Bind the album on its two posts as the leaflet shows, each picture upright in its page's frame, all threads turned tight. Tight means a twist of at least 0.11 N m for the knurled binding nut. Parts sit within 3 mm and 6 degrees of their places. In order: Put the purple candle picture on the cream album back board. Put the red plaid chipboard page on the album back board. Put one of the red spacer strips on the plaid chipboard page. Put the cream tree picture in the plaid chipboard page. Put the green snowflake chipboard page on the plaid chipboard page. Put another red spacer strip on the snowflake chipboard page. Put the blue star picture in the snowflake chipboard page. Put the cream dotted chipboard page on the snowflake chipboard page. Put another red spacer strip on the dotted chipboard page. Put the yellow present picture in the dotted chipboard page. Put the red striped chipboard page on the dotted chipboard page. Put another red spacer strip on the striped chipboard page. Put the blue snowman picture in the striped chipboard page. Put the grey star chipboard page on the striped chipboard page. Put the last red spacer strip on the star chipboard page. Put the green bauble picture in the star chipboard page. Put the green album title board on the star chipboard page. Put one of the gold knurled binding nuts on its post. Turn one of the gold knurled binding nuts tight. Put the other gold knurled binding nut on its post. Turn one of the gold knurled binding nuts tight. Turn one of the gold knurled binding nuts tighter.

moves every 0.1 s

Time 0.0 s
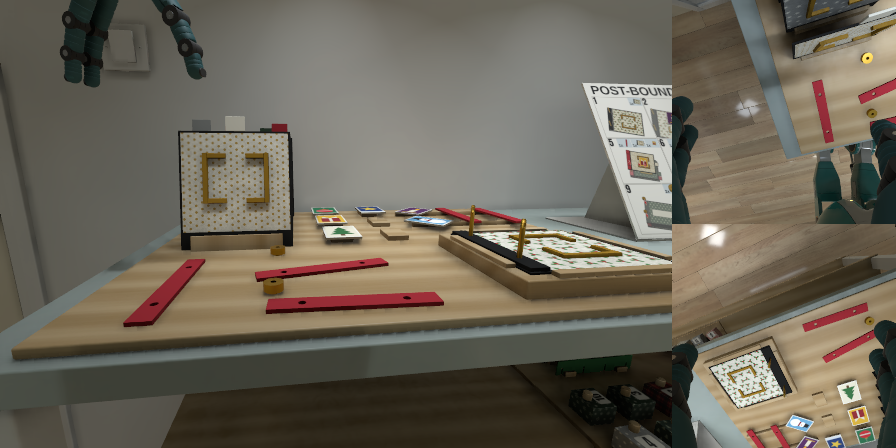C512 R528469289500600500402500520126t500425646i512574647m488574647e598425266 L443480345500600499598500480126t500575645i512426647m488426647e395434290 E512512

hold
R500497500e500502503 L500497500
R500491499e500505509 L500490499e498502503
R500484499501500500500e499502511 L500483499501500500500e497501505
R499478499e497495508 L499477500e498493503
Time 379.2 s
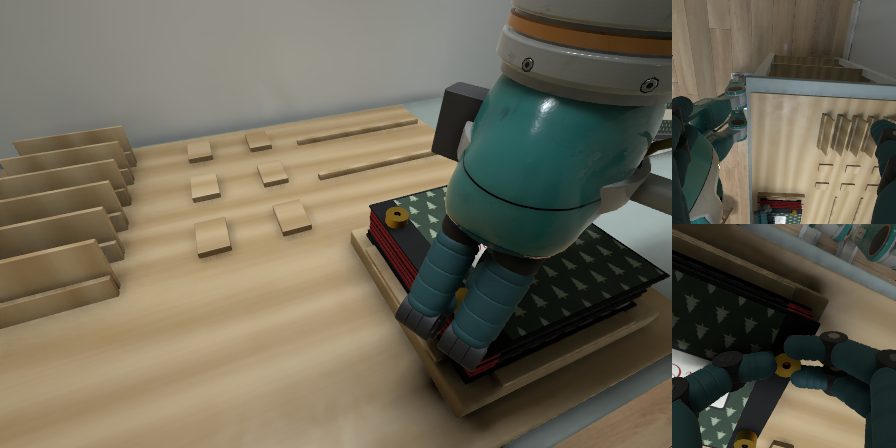C542 R522545279500600500432500427006t500487628i512508629m488511630e592481308 L405473238500600500461500592126t500575645i512426647m488426647e381434170 E478542

hold
Rt500509495i500495497m500492496
Rt500503498i500498499m500497499
Rt500499500i500501500m500501500
Rt500498500i500502500m500502500
Rt500497500i500504500m500503500
Rt500497500i500505500m500504500
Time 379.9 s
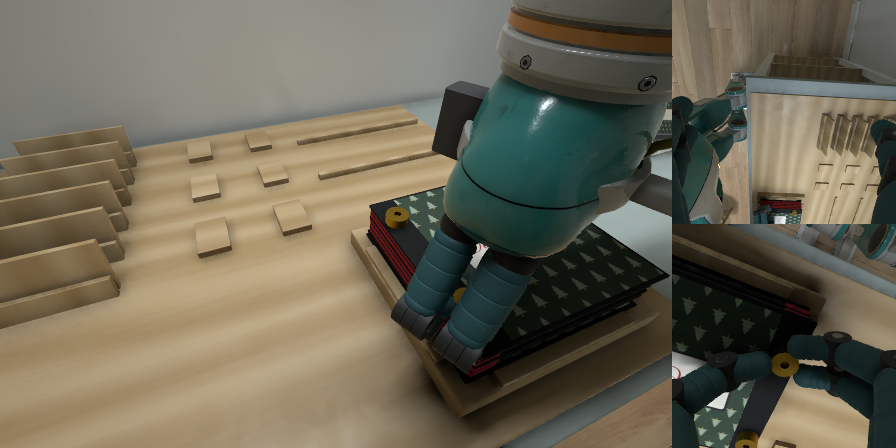C542 R520545279500600500430500428013t500483628i512511629m488514630e590480306 L403473239500600500462500593126t500575645i512426647m488426647e378433171 E478542

Rt500494501i500510500m500506500
Rt500493501i500509501m500506500
Rt500494502i500506502
Rt500495502i500502501m500502501
hold
hold
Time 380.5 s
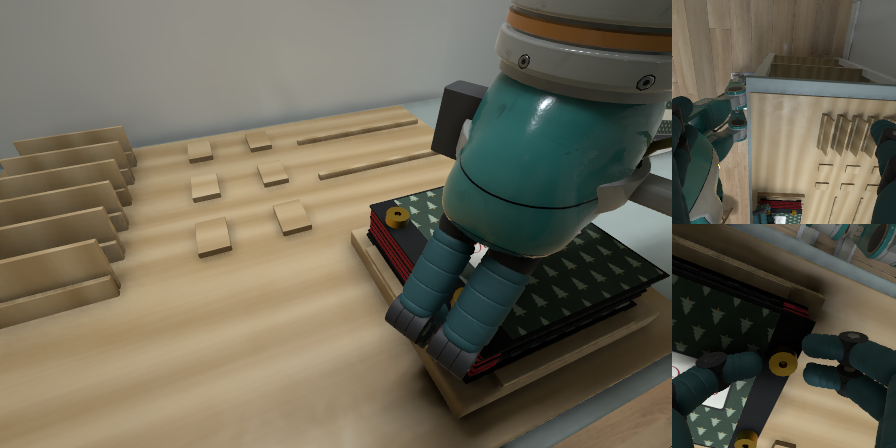C542 R520545279500600500430500429026t500477629i512520630m488520631e590480307 L403473239500600500462500593126t500575645i512426647m488426647e378433171 E478542

R500499500500501500500
R500491501500503500500
R499483504500507500500t500500502
R496480510500518500500t500503500
R493481515500528500500t500504499
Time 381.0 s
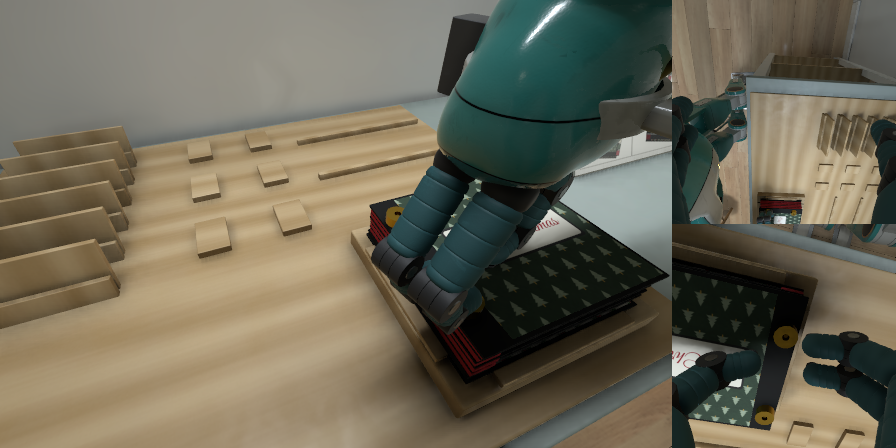C542 R519537282500600500417500444027t500477630i512520630m488520631e590477307 L403472239500600500462500593126t500575645i512426647m488426647e378433171 E478542

R491489520500536500500
R491497523499540500500
R492501523499540500500
R492502522500538500500e496500501
R492504519500534500500
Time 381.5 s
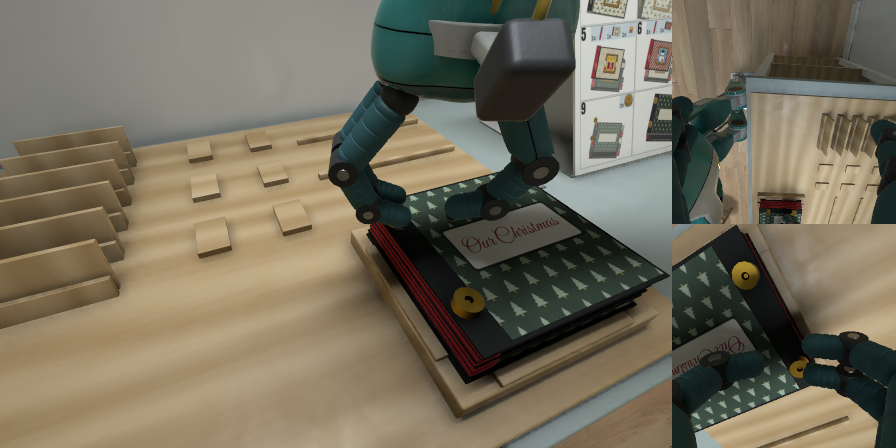C542 R516537294500600499401500511024t500479629i512520630m488520631e590477309 L405473238500600500461500592126t500575645i512426647m488426647e381434170 E478542

R493505517500531500500
R494508515501528500500
R496510512501523500500
R498512507500514500500
R499512502
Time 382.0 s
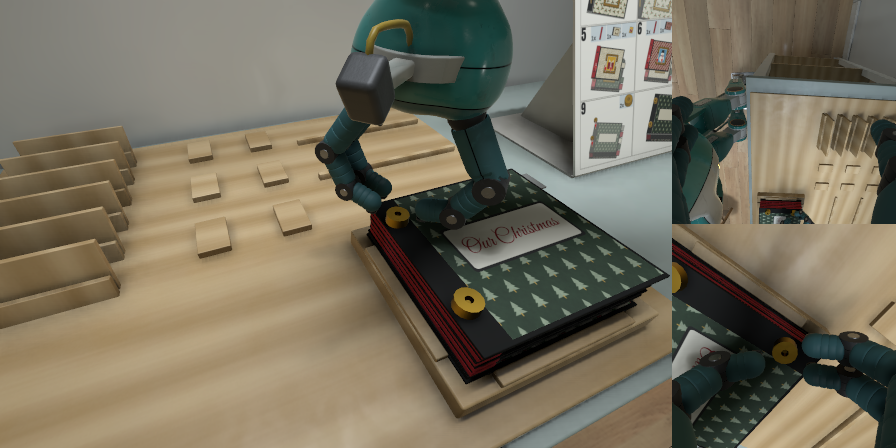C542 R512541299500600499414500550024t500479629i512520630m488520631e586480308 L403473239500600500462500593126t500575645i512426647m488426647e378433171 E478542

R500512500
R500510500
hold
hold
hold
Rt500504500i500496500m500495500
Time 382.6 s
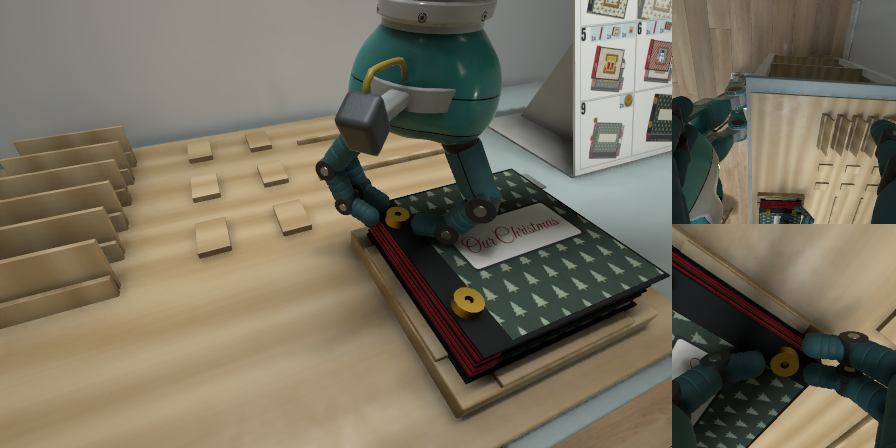C542 R512544299500600500413500550024t500479629i512520630m488520631e586482307 L403473239500600500462500593126t500575645i512426647m488426647e378433171 E478542

hold
R501500500t500504500i500495500m500495500
Rt500503500i500495500m500495500
R500500500500499500500t500503500i500496500m500495500
Rt500503500i500495500m500495500
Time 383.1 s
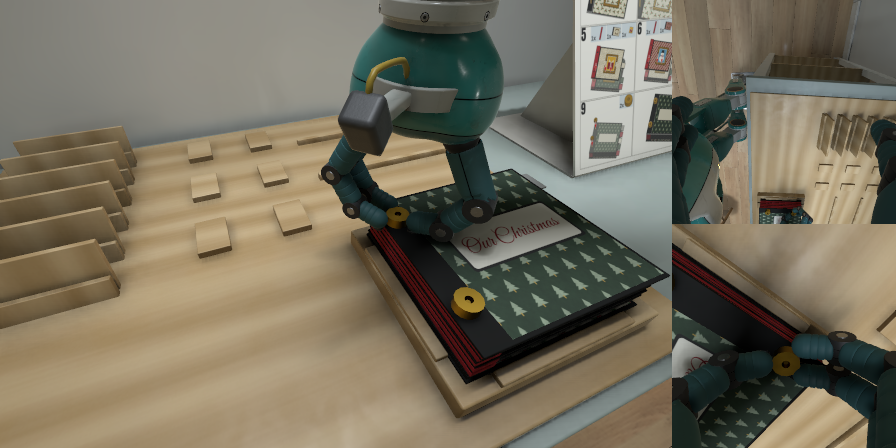C542 R512544299500600500413500549012t500484630i512513630m488513631e587482307 L403473239500600500462500593126t500575645i512426647m488426647e378433171 E478542

R500500500500498500500t500501500i500495501m500500499
R500501500500497500500t500498500
R500501500500495500500t500500499i500500499m500498499
R500500500500492500500t500506497i500497497m500494498
R501500500500487500500t500511494i500493495m500490496
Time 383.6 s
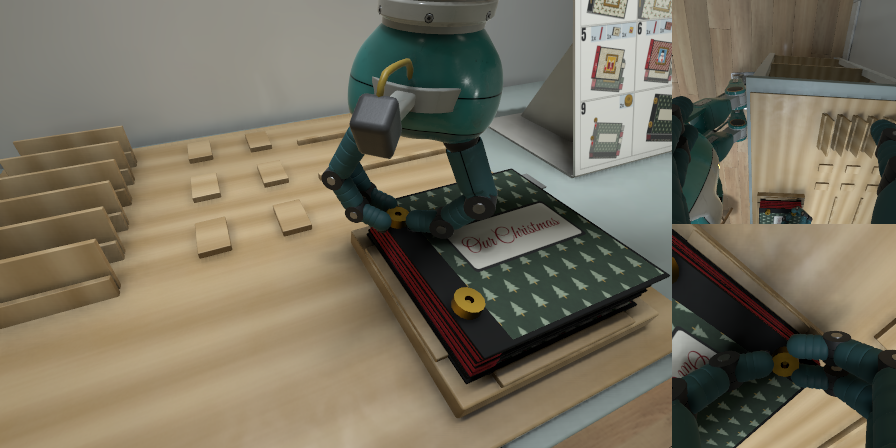C542 R512544299500600500408500540009t500485629i512510630m488512630e587482307 L403473239500600500462500593126t500575645i512426647m488426647e378433171 E478542

R501500500500482500500
R500500500500481500500t500509495
R500500500500481500500t500509495i500492496
R500500500500480500500t500511494i500492496m500490495
R500500500500480500500t500512493i500491496
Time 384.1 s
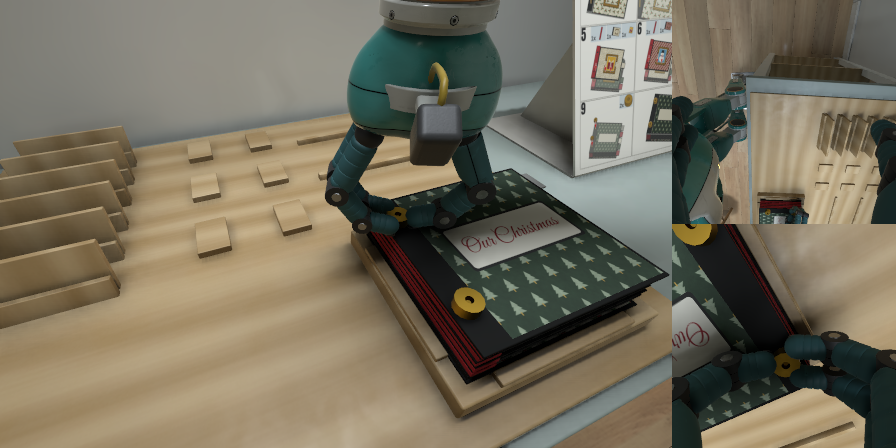C542 R512544299500600500400500505006t500486629i512509629m488511630e587480308 L403473239500600500462500593126t500575645i512426647m488426647e378433171 E478542

R500500501500481500500i500491495m500489494
R500500500500481500500t500512492
R500500500500480500500
R500500500500482500500
R500499500500489500500
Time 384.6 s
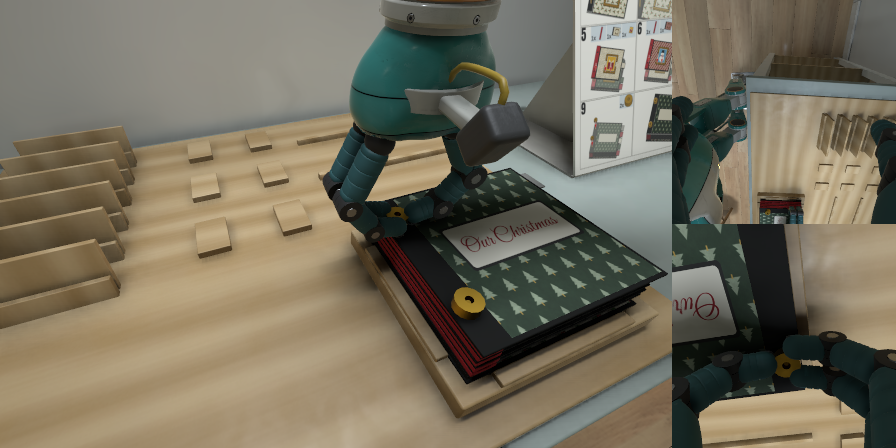C542 R512544299500600500404500471006t500487628i512508629m488511630e587479308 L403473239500600500462500593126t500575645i512426647m488426647e378433171 E478542

hold
hold
hold
hold
hold
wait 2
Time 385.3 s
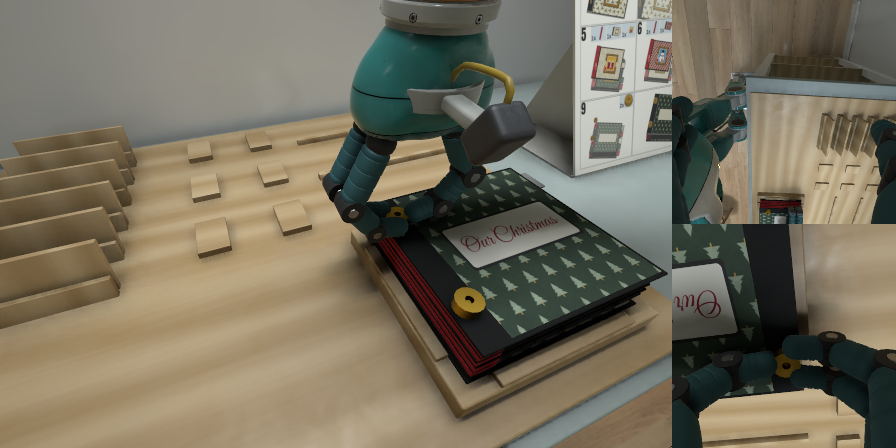C542 R512544299500600500405500470005t500487628i512507629m488511630e587479308 L403473239500600500462500593126t500575645i512426647m488426647e378433171 E478542

hold
R499498501500491500500t500511493i500494496
R499498501500482500500t500510494i500495497m500490495
R499498501500472500500t500509495
R499499500501463500500i500496498m500491496
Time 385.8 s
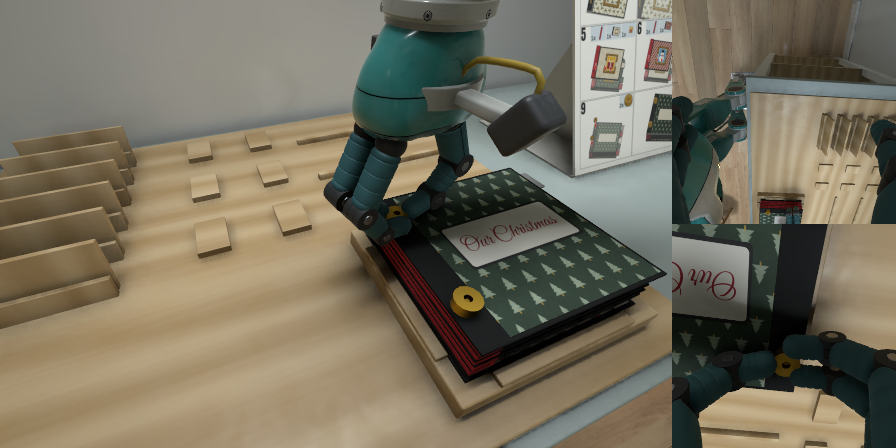C542 R512544300500600500419500441006t500486629i512508630m488511630e586478308 L403472239500600500462500593126t500575645i512426647m488426647e378433171 E478542

R499499500501456500500
R499499500500451499500t500508495m500492496e497490503
R499499500500449499500
R499499500500449500500
R499499500500449500500
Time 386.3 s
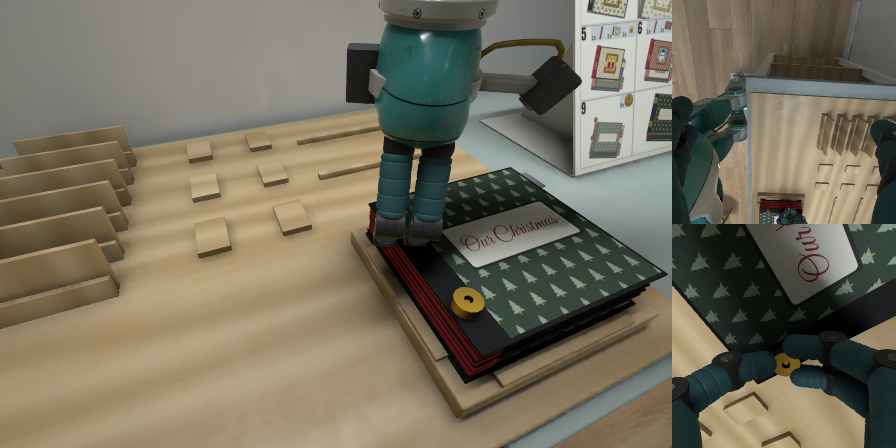C542 R514545300500600500498500400006t500486629i512508630m488511631e587474310 L405473238500600500461500592126t500575645i512426647m488426647e381434170 E478542

R499499500500449500500
R499499499500449500500
R499499499500449499500
R499499499501448499500
R499500499501448500500
